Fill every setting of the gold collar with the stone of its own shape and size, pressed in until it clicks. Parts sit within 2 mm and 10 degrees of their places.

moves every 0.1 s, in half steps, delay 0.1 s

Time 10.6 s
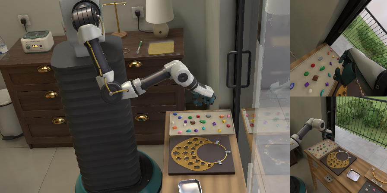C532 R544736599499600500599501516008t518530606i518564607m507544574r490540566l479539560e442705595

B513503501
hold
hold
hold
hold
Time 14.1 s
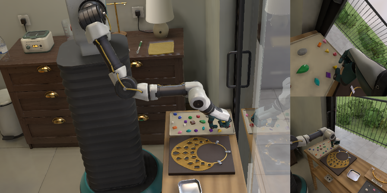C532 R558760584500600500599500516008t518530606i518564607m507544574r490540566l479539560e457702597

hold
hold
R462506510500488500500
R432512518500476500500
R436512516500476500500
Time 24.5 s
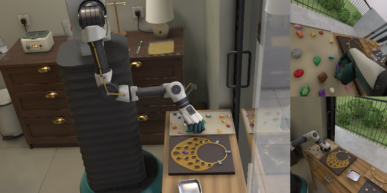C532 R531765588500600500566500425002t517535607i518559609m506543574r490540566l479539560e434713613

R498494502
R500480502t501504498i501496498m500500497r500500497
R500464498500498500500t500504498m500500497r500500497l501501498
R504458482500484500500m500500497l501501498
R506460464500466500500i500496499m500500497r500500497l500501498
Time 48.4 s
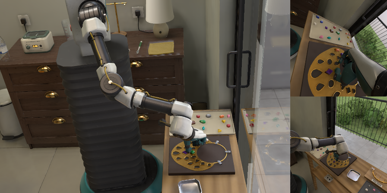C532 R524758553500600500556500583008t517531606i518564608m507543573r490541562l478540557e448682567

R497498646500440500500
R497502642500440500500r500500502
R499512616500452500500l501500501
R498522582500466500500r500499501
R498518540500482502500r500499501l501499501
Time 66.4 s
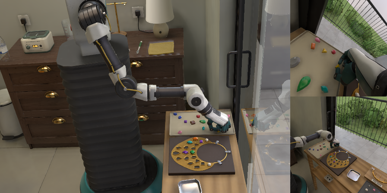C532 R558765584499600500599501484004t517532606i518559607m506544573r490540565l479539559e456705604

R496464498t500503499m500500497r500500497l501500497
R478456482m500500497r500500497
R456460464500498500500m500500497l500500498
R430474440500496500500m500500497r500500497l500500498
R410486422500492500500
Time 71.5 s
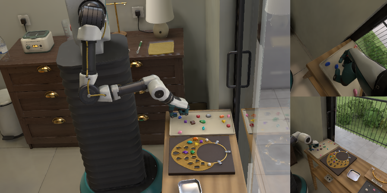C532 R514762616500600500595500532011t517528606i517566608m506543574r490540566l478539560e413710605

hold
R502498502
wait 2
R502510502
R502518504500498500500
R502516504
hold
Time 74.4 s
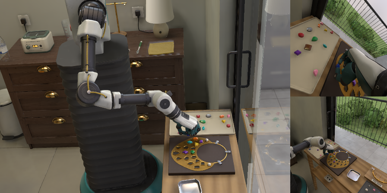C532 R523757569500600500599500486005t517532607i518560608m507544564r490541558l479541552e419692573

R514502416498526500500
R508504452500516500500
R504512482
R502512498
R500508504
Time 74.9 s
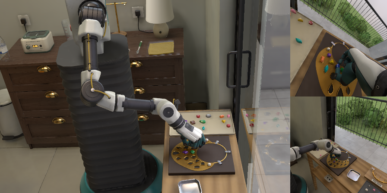C532 R525760554499600501596501471006t517532607i518560608m507545564r490541558l479541552e425690571

hold
R500498502498500500500
hold
hold
R498498502500514498500
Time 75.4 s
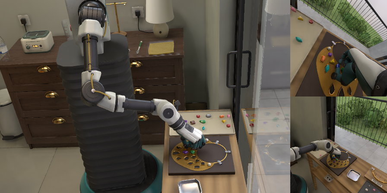C532 R525760554499600500596501471006t517532607i518560608m507545564r490541558l479541552e425690571

R496500500500526498500
R496502500500524500500
R500500500
hold
hold
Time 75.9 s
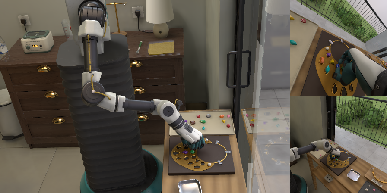C532 R525761553500600500591500459006t517532607i518560608m507545564r490541558l479541552e425692573

Rt500502499i500498500
Rt500501500i500500501
Rt500498500i500502500
Rt500496500i500504499
hold
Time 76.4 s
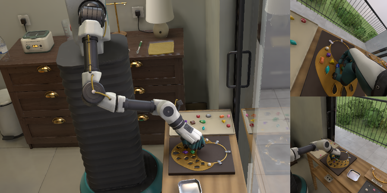C532 R525761553500600500591500459007t517531607i518561608m507545564r490541558l479541552e425692573

Rt500499500i499503500m500499504r500499503l500499503
R500492504m500499507r500498503l500499504
R500484504m500499507r500499506l500499503
R506480516m500500505l500500502
R516484542500502500500m500500503l500500502
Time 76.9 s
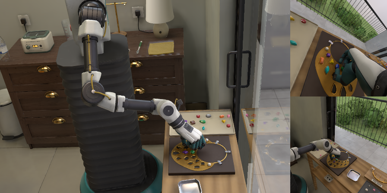C532 R525760553500600500591500459010t518529607i517565608m507543571r490540563l478540556e425692573

R532492578500506500500r500500502
R545496612500508500500r500500502l500500502
R555498630500510500500
R555500636500510500500m500500501l501500501
R549508620500508500500
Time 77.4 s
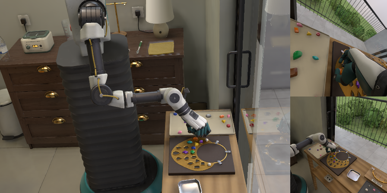C532 R534759575500600500589500454010t518529607i517565608m507543574r490540566l478540558e430704589

R536520592500506500500
R520524554l500499501
R508514524
hold
hold
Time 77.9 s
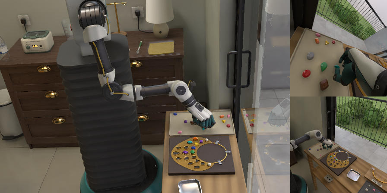C532 R541762591500600500587500451010t518529607i517565608m507543574r490540566l479539560e439712610

hold
hold
hold
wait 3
R496506498500502500500
R496516498
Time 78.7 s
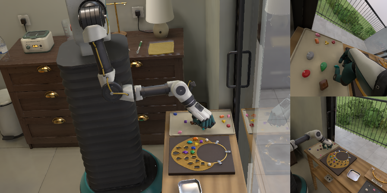C532 R540762591500600500587500451010t518529607i517565608m507543574r490540566l478539560e439712610

R496514500
R498504502500502500500
hold
hold
R500498502
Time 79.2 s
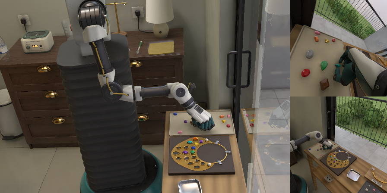C532 R540765591500600500586500449010t518529607i517565608m507543574r490540566l478539560e438712610

hold
R502498504500498500500
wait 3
Rt500505500i501495500
hold
Ri501495500
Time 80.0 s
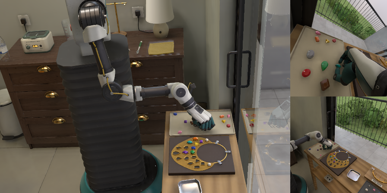C532 R540765591500600500587500450007t517531607i518562608m507543574r490540566l478539560e439712611

Ri500495500
Rt500501500i500495500
Rt500502500i500495500
Rt500499499i500499499
Rt500501498i500497498m500500499r500500499l500500499
R498496502t501503497i501496497m500500497r500500497l501500497
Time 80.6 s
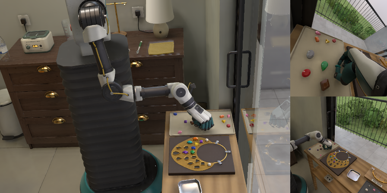C532 R540765591500600500587500450001t517534607i518557609m507543574r490540566l478539560e439712611

R500482502i501497498
R498466498500502500500t500504498i501496498m500500497r500500497l501501497
R492458476498516500500m500500497r500500497l501501497
R480464446498532500500m500500497r500500497
R470476412500552500500m500500497r500500497l500500498
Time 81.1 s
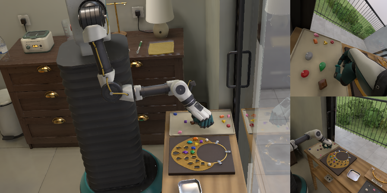C532 R540760590500600500585500447001t518534606i519556608m507543570r490540562l479540556e438711609

R459484390500568500500
R455492378500576500500m500500497r500501498l500501498
R455494376498578500500
R455496376500576502500
R457496376500578502500m500501499r499501499
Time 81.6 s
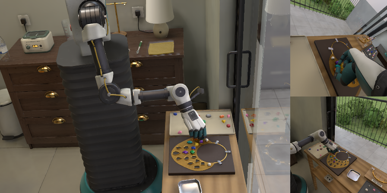C532 R530757564500600501546500411001t518534606i519556608m507543566r491540559l479541553e438707595

R455498376500578502500
R457500380498576500500
R466500406498560500500
R476500436498542500500
R488506470
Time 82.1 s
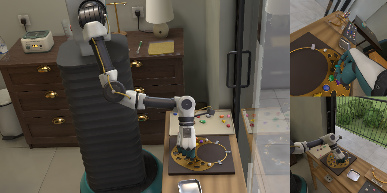C532 R521758535500600501486501401001t518534606i519556608m507544565r490541558l479541552e446699585

R494510490
R498510502500500500500
hold
hold
hold
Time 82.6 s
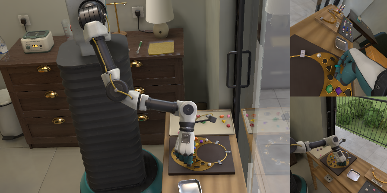C532 R519760531500600501477501403001t518534606i519556608m507544565r490541558l479541552e449698585

R500500502498496500500
R500502502498494500500
hold
R500498500500498500500
hold
hold
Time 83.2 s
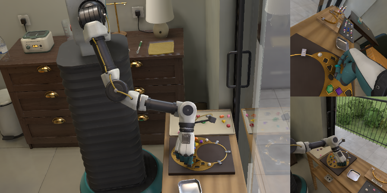C532 R519761531500600500480500402001t518534606i519556608m507544565r490541558l479541552e449698585

hold
Rt500502499i500498499
Rt501500500i500499500
Rt500498500i500502500
Rt500495502i500505500
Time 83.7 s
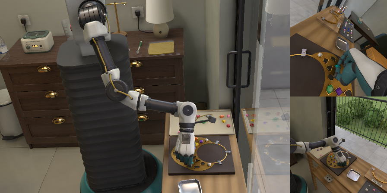C532 R519761531500600500480500402002t518534606i519556608m507544565r490541558l479541552e449698585

Rt499493501i499509500m500500502r500500502l500499502
Rt500497500i499507500m500499505l501498503
Rm500499507r500499506l500499505
Rt500501499m500500506
R498492504m499500504r500500504l500500503
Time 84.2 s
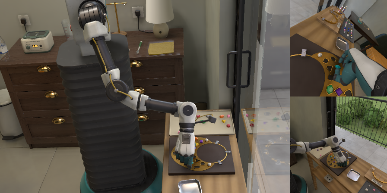C532 R519761531500600500480500402011t518529607i518565608m507543571r490540562l479539556e449698585

R498484504r500500502
R502480516500492500500m500500501r500500502l500500502
R506486540500480500500m500500501
R512494574500462500500
R518496602500448500500l501500500
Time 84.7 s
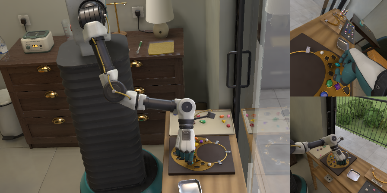C532 R520759536500600500489500401011t517529606i518565608m506543574r490540566l478539559e446699585

R525496620500438500500
R527496628500434500500
R527498628500432500500
R527498626500434500500
R527498628502434500500
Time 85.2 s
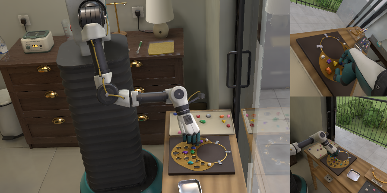C532 R526758564500600500540500408010t517529606i518565608m506543574r490540566l479539559e436706594

R527496628502434500500
R527498628500432500500
R527498626500432500500
R527504628500434500500
R529510628502434500500
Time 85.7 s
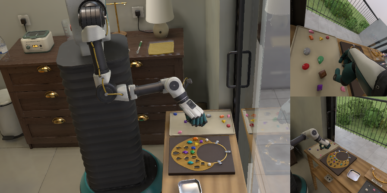C532 R532758594499600499582500443010t517529606i518565608m506543574r490540566l479539559e432713611

R523518612502442500500
R518516584502454500500
R510514550500472500500
R504506524
hold
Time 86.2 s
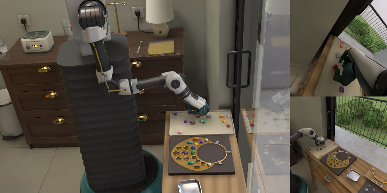C532 R537762615499600499597501477010t517529606i518565608m506543574r490540566l479539559e434715624

hold
hold
R498506500
R498516498
R498514498500502500500
R498506500
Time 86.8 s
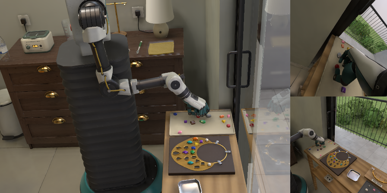C532 R537764615499600500597500478010t517529606i518565608m506543574r490540566l479539559e433715625

hold
hold
R500496502
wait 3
R502496502
hold
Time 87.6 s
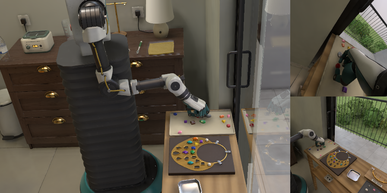C532 R537765615500600500597500477010t517529606i518565608m506543574r490540566l479539559e433715625

hold
hold
Rt500505500i500495500
hold
Ri500495500
Ri501494500
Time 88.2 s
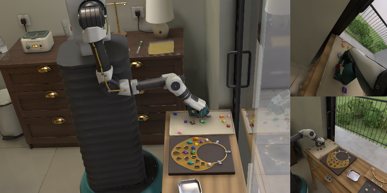C532 R537765615500600500597500477005t517533606i518562608m506543574r490540566l479539559e434715625

Rt500498500i500498499
Rt501500498i501497497m500500498r500500498l500500499
R498496502t501502498i501497497m500500497r500500497l500500497
R498482502t501505498i501496499m500500497
R498466498m500500497r500500497l501500497
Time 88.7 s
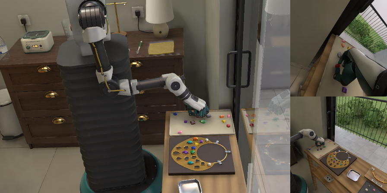C532 R537764615500600500597500477005t518532606i519560607m506543572r490540564l479539557e434715625

R492460476500496500500m500500497r500500497
R484466448500492500500m500500497l501501498
R472478414500486500500m500500497r500500497l500500498
R465484390500482500500
R459492378500480500500m500500497r500501498l500501498
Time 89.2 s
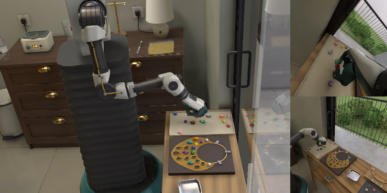C532 R533758603500600500599500483004t518532607i519560609m506543567r490540560l479540554e430713613

R461494378500480500500
R459496380500480500500
R461496380500482500500m500501499r500501499
R461498380500482500500
R463500384500482500500
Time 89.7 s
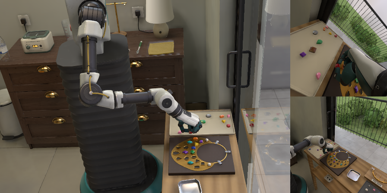C532 R524757573500600500600500499005t518532607i519560609m506544564r490541558l479541552e421694576

R472500404500486500500
R480500432500490500500
R490506468
R496510492
R500508502
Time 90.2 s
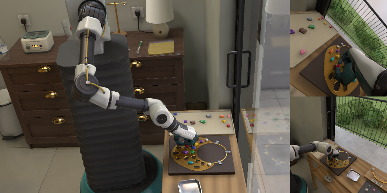C532 R518759556500600500600500509005t518532607i519560609m506544564r490541558l479541552e421676560

R500502504
hold
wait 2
R498498502
R496500500
R496502500
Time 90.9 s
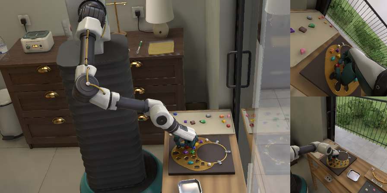C532 R518760556500600500600500509005t518532607i519560609m506544564r490541558l479541552e421678561

R498502502
hold
hold
hold
Rt500502499i500498499
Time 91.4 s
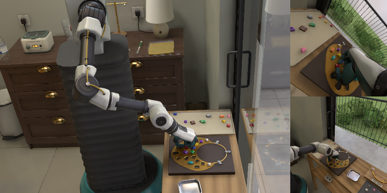C532 R518761556500600500600500509005t518532607i519560609m506544564r490541558l479541552e421678562

Rt500500499i500499500
Rt500498500i500502500
Rt500495501i500505500
Ri499507499m500500503r500500502l500499502
Rt499497500i499505499m500499506r500500503l500500503
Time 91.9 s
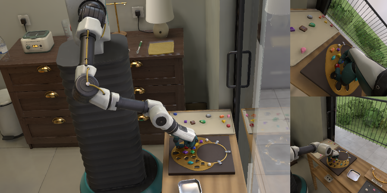C532 R518761556500600500600500509008t518530606i518562609m506544564r490541558l479541552e421678562

Rm500499507r500499504l500499503
Rm500500506r500500504l500500503
R500492502i500499500m500500504
R500484502r500500502l500500502
R510482512500498500500r499500502l500500502
